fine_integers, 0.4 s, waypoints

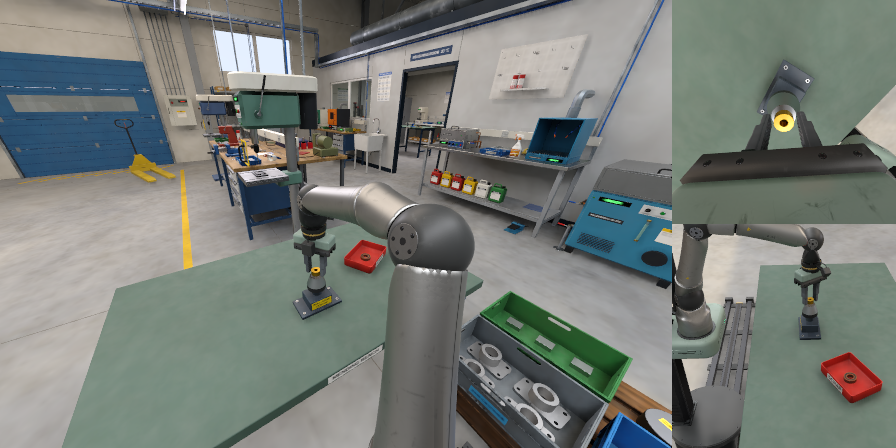R 520 -137 134, 0 0 -100, -82 -57 0, 37. Camera 11 102 569, 76 -46 -45, -52 -85 0
52000,-13744,13386,27782,-14603,-44,3692

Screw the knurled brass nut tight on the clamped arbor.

52034,-13705,13379,28370,-13619,-31,0
